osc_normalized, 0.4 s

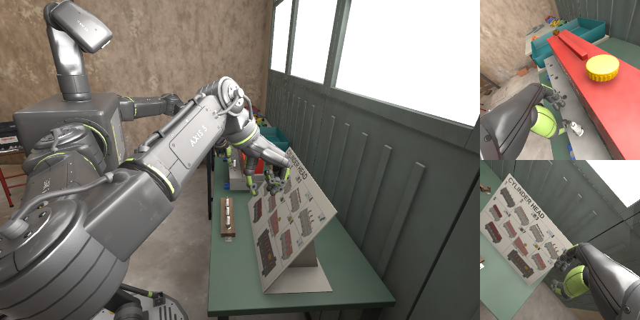R 413 -325 1136, -1 0 -100, 100 1 -1, 25, tips 15 27 124, 24 67 126, 6 67 125, -10 40 66, -21 39 60. L 529 274 926, 25 -7 -96, -26 -97 0, 27, tips 14 -28 124, 24 -70 125, 7 -69 126, -10 -40 66, -21 -39 60. Base. Camera 203 -732 1403, 32 86 -40, 94 -34 3

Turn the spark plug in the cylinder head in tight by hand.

[-0.003, -0.011, -0.002, 0.000, 0.000, 0.000, 0.48, 0.000, 0.000, 0.000, 0.000, 0.000, 0.000, 0.000, 0.000, 0.000, 0.000, 0.000, 0.000, 0.000, 0.000, 0.000, 0.079, -0.168, 0.002, 0.000, 0.000, 0.000, 0.39, 0.001, 0.026, 0.002, 0.000, 0.000, 0.000, 0.000, 0.000, 0.000, 0.000, 0.000, 0.000, 0.000, 0.000, 0.000, 0.000, 0.000, 0.000]
